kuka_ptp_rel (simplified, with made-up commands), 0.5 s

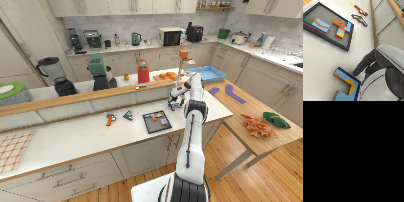R joints 35 73 27 -5 117 -154, 690 -305 25, 1 1 -100, 21 98 1, 58, tips 22 12 177, 21 122 178, 9 61 105, -14 57 94, -30 56 84. Torso joints 582. Base. Head -17 41. Camera 23 129 742, 72 -22 -66, -30 -95 0

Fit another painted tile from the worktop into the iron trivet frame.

PTP_REL {A1 -0.02, A2 0.40, A3 0.27, A4 0.42, A5 -0.83, A6 0.10}
GRIP(52.2)
SET_thumb({thumb_x -0.8, thumb_y 0.4, thumb_z 0.0})
SET_index({index_x 0.0, index_y -6.2, index_z 0.0})
